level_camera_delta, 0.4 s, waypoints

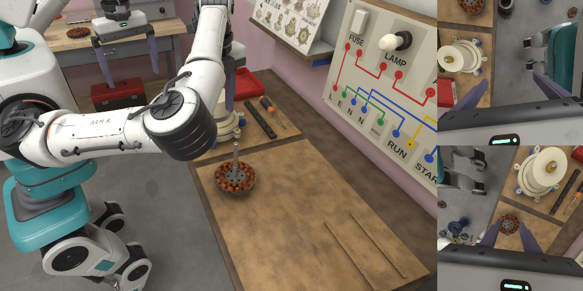R -7 413 595, 1 100 1, 83 -1 56, 52. L -258 379 733, 0 100 0, -83 1 -56, 128. Base. Camera 649, -2 67 74, 100 2 0

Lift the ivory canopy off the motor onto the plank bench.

R500500501500500500500 L501500501500500500500 B610500500
